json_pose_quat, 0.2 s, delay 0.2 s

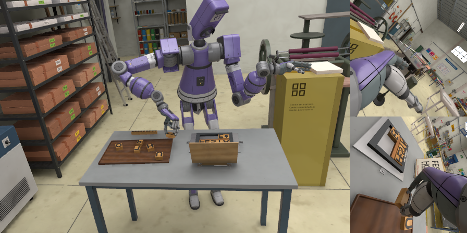R 364 -248 97, 35 -23 -91, 54 84 -1, 28, tips 15 17 124, 14 75 126, 7 44 64, -10 42 57. L 389 509 387, 71 69 -14, 69 -72 -6, 96, tips 15 12 123, 21 -106 124, 4 -106 125, -13 -107 122. Base. Camera 1723 -324 820, -91 7 -42, 12 99 -9
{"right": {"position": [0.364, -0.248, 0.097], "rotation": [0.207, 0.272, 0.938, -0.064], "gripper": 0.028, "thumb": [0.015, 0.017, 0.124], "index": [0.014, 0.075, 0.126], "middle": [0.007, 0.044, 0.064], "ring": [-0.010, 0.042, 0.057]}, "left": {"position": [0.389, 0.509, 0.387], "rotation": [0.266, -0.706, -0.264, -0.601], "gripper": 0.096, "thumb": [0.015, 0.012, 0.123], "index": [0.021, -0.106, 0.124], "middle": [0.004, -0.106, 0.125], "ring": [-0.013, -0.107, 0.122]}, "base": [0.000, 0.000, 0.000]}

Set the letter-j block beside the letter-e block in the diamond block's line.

{"right": {"position": [0.395, -0.199, 0.100], "rotation": [0.213, 0.083, 0.973, -0.019], "gripper": 0.013, "thumb": [0.015, 0.030, 0.122], "index": [0.016, 0.062, 0.124], "middle": [0.007, 0.045, 0.063], "ring": [-0.011, 0.043, 0.056]}}
